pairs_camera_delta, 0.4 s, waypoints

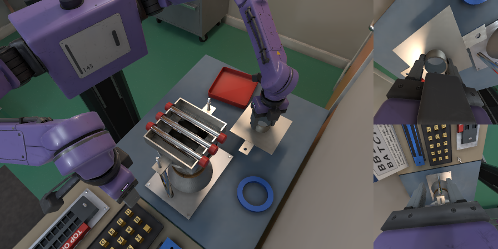R -134 139 513, 6 54 84, -80 -48 37, 51. L 253 -6 822, 5 54 84, -98 17 -5, 54. Base. Camera 823, -6 -54 -84

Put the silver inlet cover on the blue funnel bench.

R: position x=-2 y=-1 z=+0 rotation rx=+0.0 ry=+0.1 rz=+0.0 | L: position x=+6 y=+51 z=+71 rotation rx=+0.0 ry=+0.2 rz=+0.0 grip=-10 | base forward=+0 left=+0 turn_left=+0.0
